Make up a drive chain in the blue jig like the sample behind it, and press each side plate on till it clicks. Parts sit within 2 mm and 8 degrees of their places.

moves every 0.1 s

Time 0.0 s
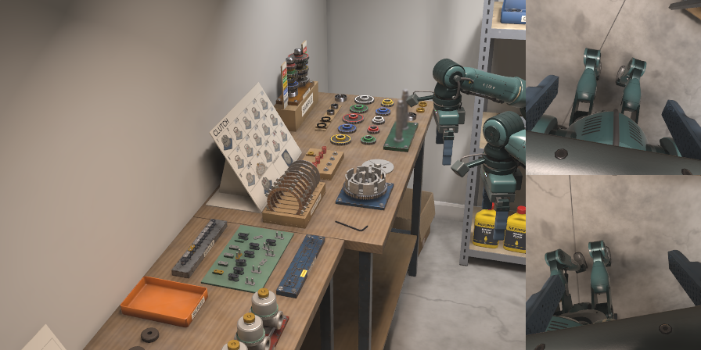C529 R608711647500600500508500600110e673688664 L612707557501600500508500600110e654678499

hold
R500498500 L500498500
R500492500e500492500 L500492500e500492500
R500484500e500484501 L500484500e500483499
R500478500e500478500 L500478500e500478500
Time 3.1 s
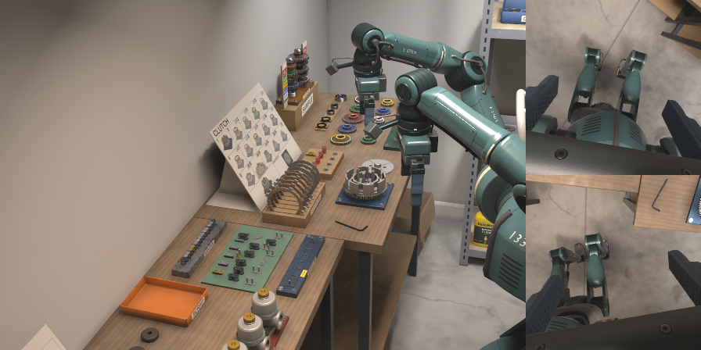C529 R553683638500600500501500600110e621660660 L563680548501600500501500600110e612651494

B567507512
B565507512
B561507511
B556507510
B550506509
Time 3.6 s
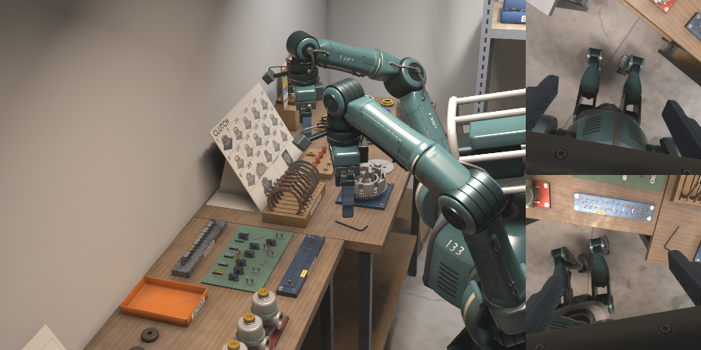C529 R516683630500600500497500600110e582660654 L530680541501600500497500600110e580651489

B543504508
B534503507
B525503505
B515502503
hold
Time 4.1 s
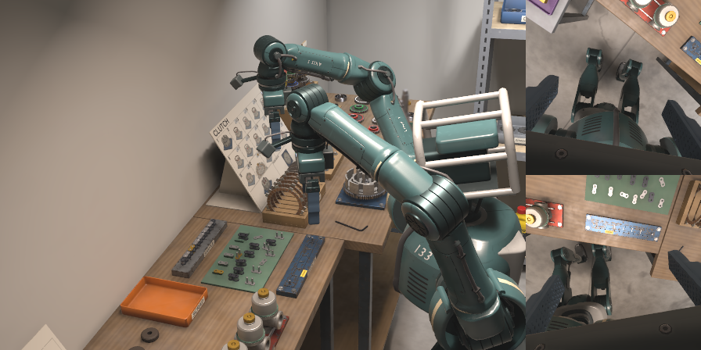C529 R500683626501600500495500600110e563660651 L515680537501600500495500600110e565651486

hold
B500500500
R501500501500501500500
R501503501500503500500e500504506
R505511503500506500500e502509514
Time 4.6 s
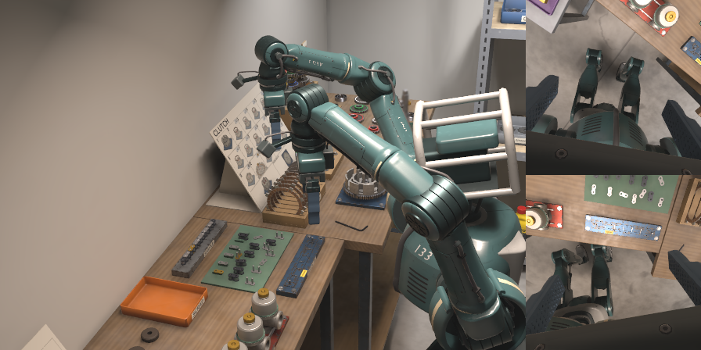C529 R501684626500600500498500600110e563661652 L516680537501600500495500600110e565651486

R508521504500508500500e506511518
R508535505500510500500
R509547505500511500500
R510556506499512500500e516517524
R510562506499512500500
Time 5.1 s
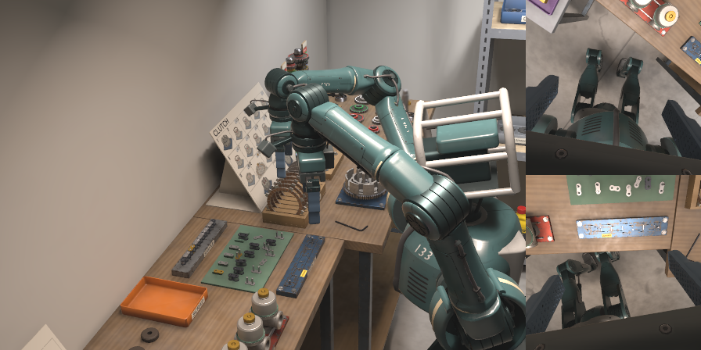C529 R506708630500600500519500598110e568669664 L516680537501600500495500600110e565651486

R510567506500511500500
R509569505500510500500
R508567504500508500500
R506563503500506500500
R503556502500504500500
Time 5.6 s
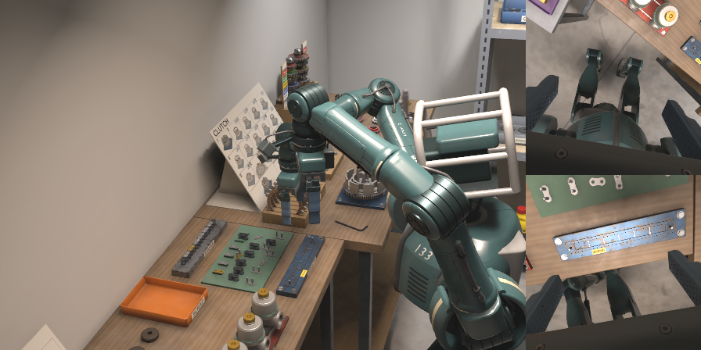C529 R509740632500600500533500594110e570682675 L516680537501600500495500600110e565651486

R501547501
R501534500
R501521500
R500510500
hold
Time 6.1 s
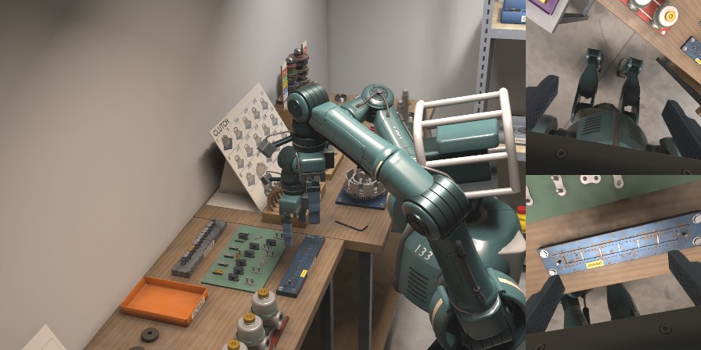C529 R510757632500600500534500594110e568687677 L516680537501600500495500600110e565651486

hold
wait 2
R498502505500500500460
R497506511500501500460
R495512520500502500460
R492516528500502500460
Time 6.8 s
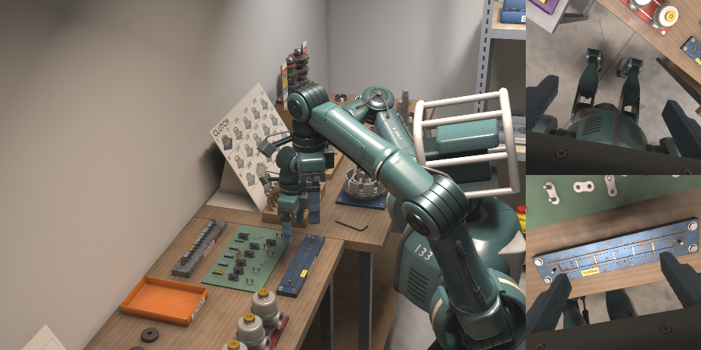C529 R509759635500600500535500594094e568689679 L516680537501600500495500600110e565651486

R490519534500503500460
R489521538500503500460
R488522540500503500460
R488523540500503500460
R490521536501503500461
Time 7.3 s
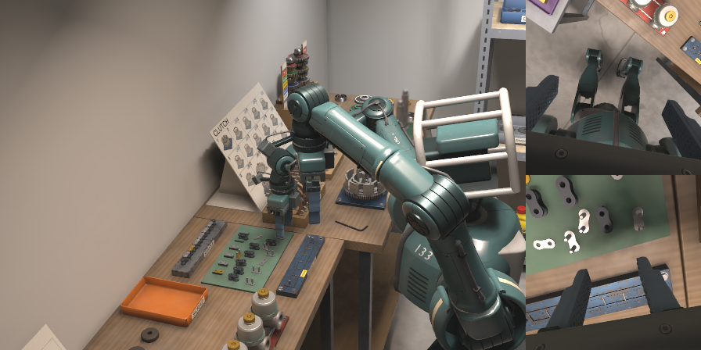C529 R501771657500600499541501591045e570698683 L516680537501600500495500600110e565651486

R491517531501503500500
R493512523
R496508515
R498504507
hold
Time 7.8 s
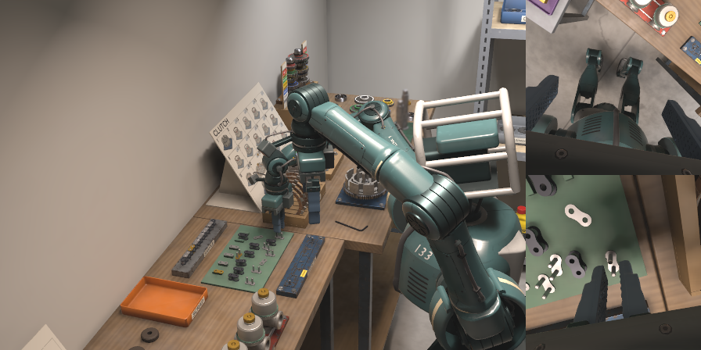C529 R498777668500600500543500590015e568701683 L516680537501600500495500600110e565651486

hold
hold
hold
R500502499500501500500
R500505499
R500509499
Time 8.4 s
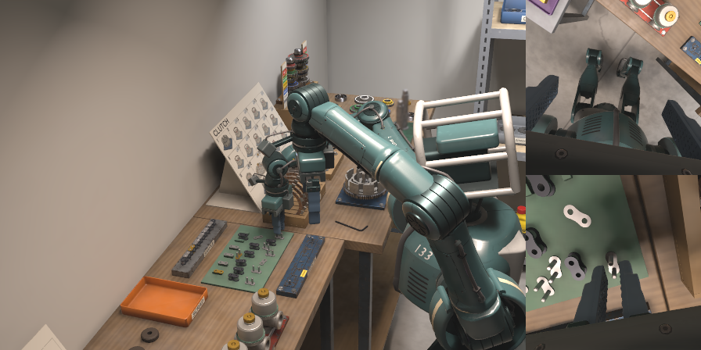C529 R498779667500600500544500590015e568701683 L516680537501600500495500600110e565651486

R500510499
R500509499
R500507500
R500504500
hold
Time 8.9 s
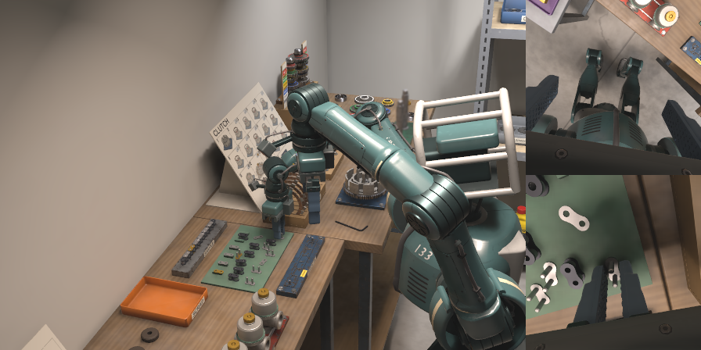C529 R498783667500600500544500590015e566702683 L516680537501600500495500600110e565651486

hold
R500500500500500500485
hold
hold
hold
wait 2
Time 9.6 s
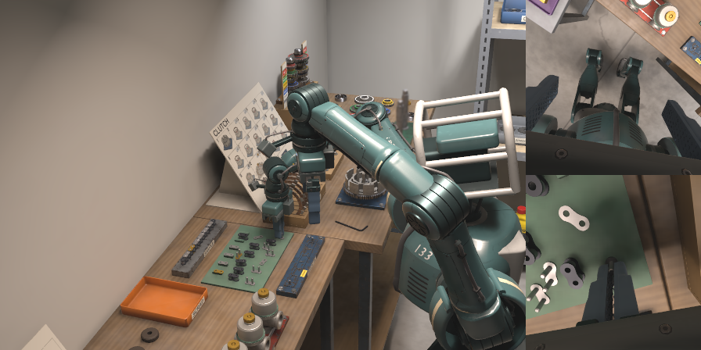C529 R498783667500600500544500590004e566702683 L516680537501600500495500600110e565651486

R500494500
R501488499500501500500
R502485498500506500500
R504486496500513500500
R507492492500523500500
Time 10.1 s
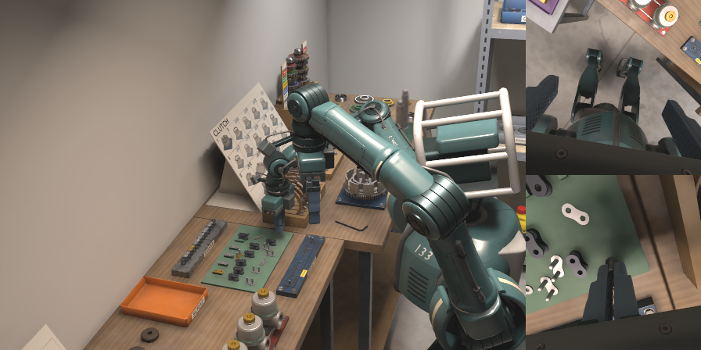C529 R499777666500600500552500585004e569701683 L516680537501600500495500600110e565651486

R511497489500532499500
R514500487500540499500
R515500486500544500500
R515500485500546500500
R515500485500546500500
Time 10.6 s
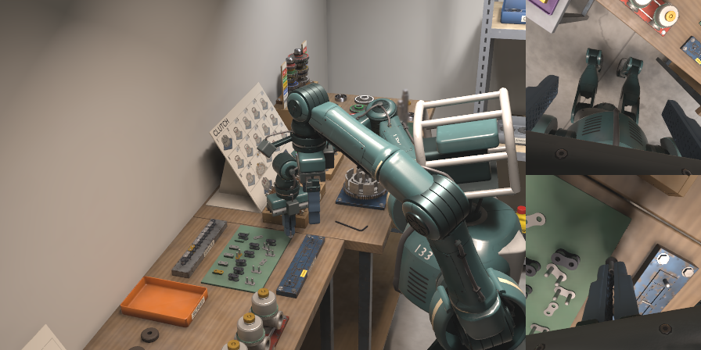C529 R506776660500600500596500528004e574700684 L516680537501600500495500600110e565651486

R514500486500543500500
R512500488500537499500
R509500491500527499500
R506500494500518500500
R503500497500509500500
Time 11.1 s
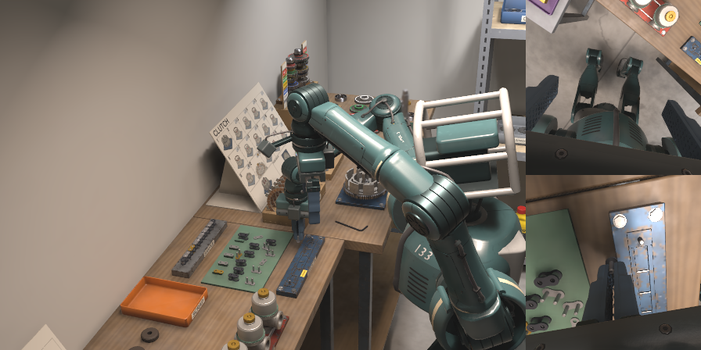C529 R512776654501600500595499469004e576696683 L516680537501600500495500600110e565651486

R501500499500503500500
R500500500
hold
R501500500
R503500499
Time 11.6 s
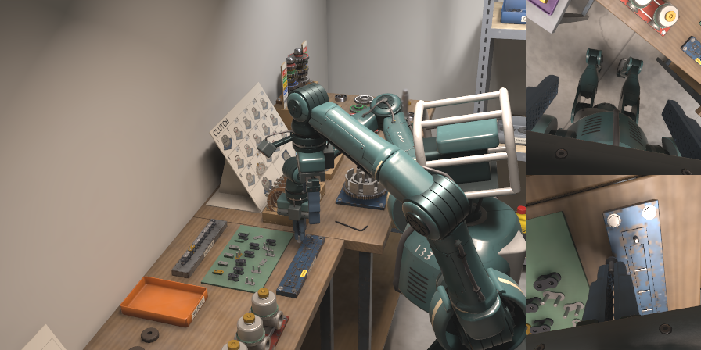C529 R513776654501600500594499466004e576696683 L516680537501600500495500600110e565651486

R507500497
R511500496
R514500495
R513501495
R509503496
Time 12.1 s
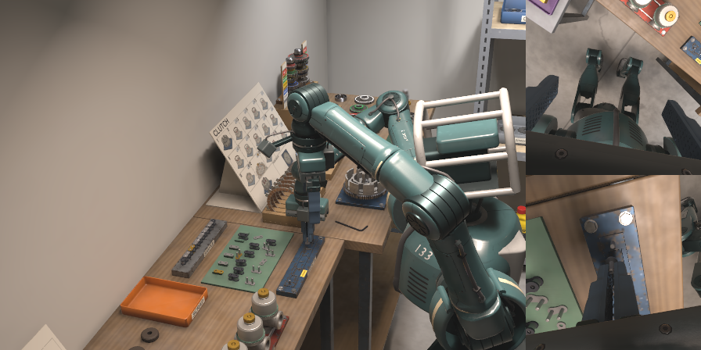C529 R519777652501600500594500466004e580694683 L516680537501600500495500600110e565651486

R505505498
R501506500
R500505500
R500505500
R500504500
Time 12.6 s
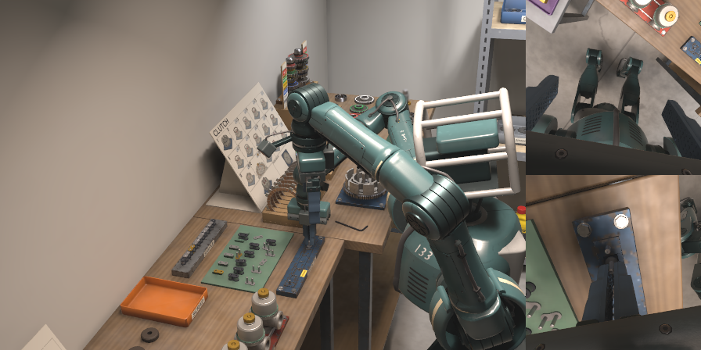C529 R520780651501600500594499467004e580695683 L516680537501600500495500600110e565651486

R500503500
hold
hold
hold
R500500500500500500510
R500500500500500500509
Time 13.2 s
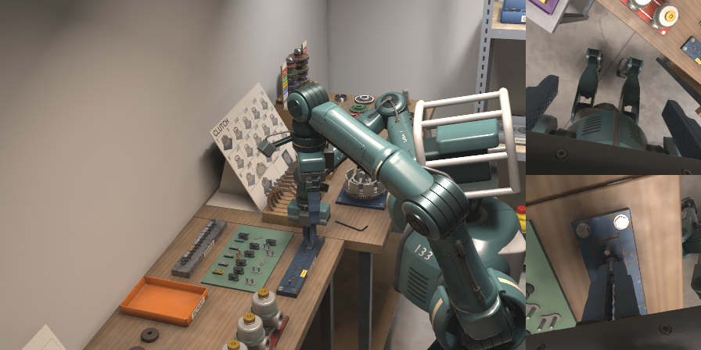C529 R520780651501600500594499466005e580695684 L516680537501600500495500600110e565651486

hold
hold
R500496500
R500490500
R498486500500497500500
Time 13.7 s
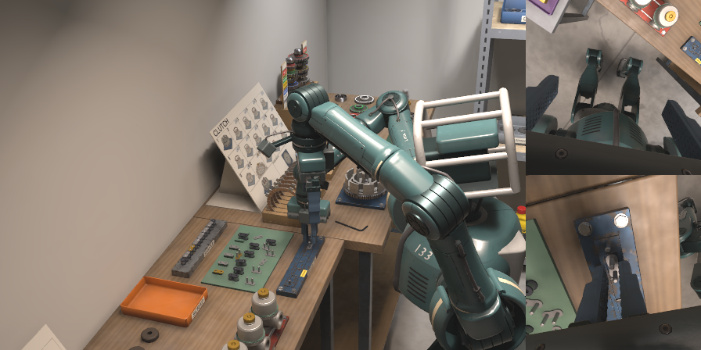C529 R520777651501600500594499467013e581694683 L516680537501600500495500600110e565651486

R494485499500491500500
R487489498500481500500
R481495497500470500500
R475500497500461500500e477507500
R471501496500454500500e470496494
